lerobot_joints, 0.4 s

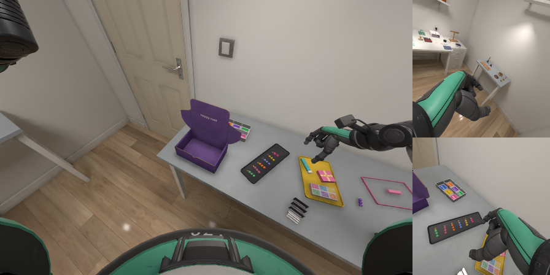R joints -22 48 30 128 54 -78 28, 373 -374 241, -4 22 -97, 97 -22 -9, 48, tips 15 4 125, 16 90 125, 6 43 74, -10 40 66, -22 39 60. L joints 0 135 9 131 -107 102 14, 383 446 526, 69 53 -49, 62 -78 3, 26, tips 15 -18 125, 15 -76 125, 6 -43 74, -10 -40 66, -21 -39 60. Torso joints 385. Base. Head 0 48. Camera 86 0 641, 66 0 -75, 0 -100 0
{"right_j1.pos": -21.9, "right_j2.pos": 47.6, "right_j3.pos": 29.5, "right_j4.pos": 127.6, "right_j5.pos": 54.0, "right_j6.pos": -78.5, "right_j7.pos": 28.5, "right_grip.pos": 50, "right_thumb_x.pos": 15.4, "right_thumb_y.pos": 3.6, "right_thumb_z.pos": 124.5, "right_index_x.pos": 15.5, "right_index_y.pos": 90.1, "right_index_z.pos": 125.4, "right_middle_x.pos": 5.9, "right_middle_y.pos": 43.4, "right_middle_z.pos": 74.4, "right_ring_x.pos": -9.8, "right_ring_y.pos": 40.1, "right_ring_z.pos": 66.2, "right_little_x.pos": -21.5, "right_little_y.pos": 39.3, "right_little_z.pos": 59.7, "left_j1.pos": 0.5, "left_j2.pos": 135.0, "left_j3.pos": 9.5, "left_j4.pos": 131.1, "left_j5.pos": -106.6, "left_j6.pos": 102.0, "left_j7.pos": 14.4, "left_grip.pos": 28, "left_thumb_x.pos": 14.9, "left_thumb_y.pos": -18.0, "left_thumb_z.pos": 124.5, "left_index_x.pos": 15.2, "left_index_y.pos": -75.6, "left_index_z.pos": 125.3, "left_middle_x.pos": 6.0, "left_middle_y.pos": -43.3, "left_middle_z.pos": 74.4, "left_ring_x.pos": -9.7, "left_ring_y.pos": -40.3, "left_ring_z.pos": 66.2, "left_little_x.pos": -21.2, "left_little_y.pos": -38.7, "left_little_z.pos": 59.9, "t1.pos": 385.0, "forward.pos": 0.0, "left.pos": 0.0, "turn_left.pos": 0.0, "pan.pos": 0.0, "tilt.pos": 48.0}

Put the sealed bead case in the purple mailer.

{"right_j1.pos": -35.6, "right_j2.pos": 42.6, "right_j3.pos": 28.8, "right_j4.pos": 126.4, "right_j5.pos": 31.3, "right_j6.pos": -68.4, "right_j7.pos": 22.0, "right_grip.pos": 50, "right_thumb_x.pos": 15.4, "right_thumb_y.pos": 3.4, "right_thumb_z.pos": 124.5, "right_index_x.pos": 15.6, "right_index_y.pos": 90.3, "right_index_z.pos": 125.4, "right_middle_x.pos": 5.9, "right_middle_y.pos": 43.4, "right_middle_z.pos": 74.8, "right_ring_x.pos": -10.2, "right_ring_y.pos": 40.2, "right_ring_z.pos": 65.8, "right_little_x.pos": -21.1, "right_little_y.pos": 39.5, "right_little_z.pos": 59.9, "left_j1.pos": 0.4, "left_j2.pos": 135.0, "left_j3.pos": 9.5, "left_j4.pos": 131.1, "left_j5.pos": -106.6, "left_j6.pos": 102.0, "left_j7.pos": 14.4, "left_grip.pos": 28, "left_thumb_x.pos": 14.7, "left_thumb_y.pos": -18.0, "left_thumb_z.pos": 124.6, "left_index_x.pos": 15.2, "left_index_y.pos": -75.6, "left_index_z.pos": 125.0, "left_middle_x.pos": 6.0, "left_middle_y.pos": -43.3, "left_middle_z.pos": 74.8, "left_ring_x.pos": -10.3, "left_ring_y.pos": -40.3, "left_ring_z.pos": 66.2, "left_little_x.pos": -20.5, "left_little_y.pos": -38.8, "left_little_z.pos": 60.0, "t1.pos": 384.9, "forward.pos": -0.1, "left.pos": 0.0, "turn_left.pos": 0.0, "pan.pos": 0.0, "tilt.pos": 48.0}
